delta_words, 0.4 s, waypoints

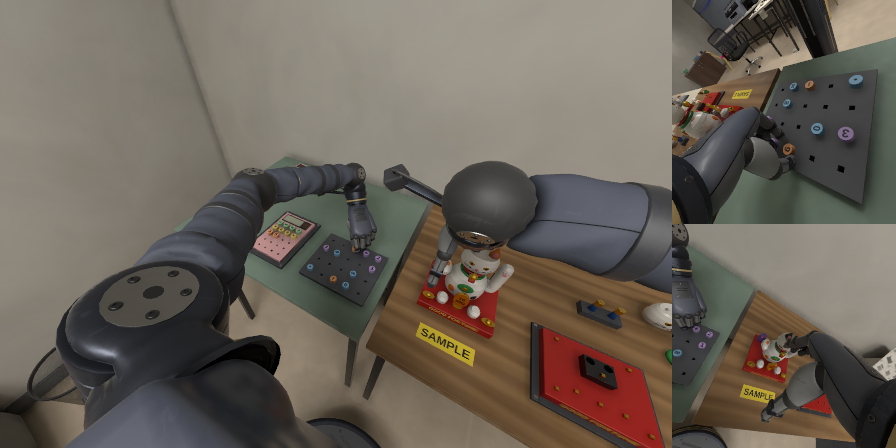R 195 331 258, 0 100 0, 67 0 74, 96, tips 15 -12 123, 21 106 124, 4 106 125, -13 107 122, -28 104 102. L 61 574 494, 0 100 -2, -23 2 97, 10, tips 15 -29 124, 15 -64 126, 6 -44 74, -10 -40 66, -22 -39 59. Base. Camera 601, 0 69 72, 100 0 0

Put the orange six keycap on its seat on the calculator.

R right 0 L up 1 tipaway 0 close 10t500495499i501509498m500500499r500500499l500500500 B500500500
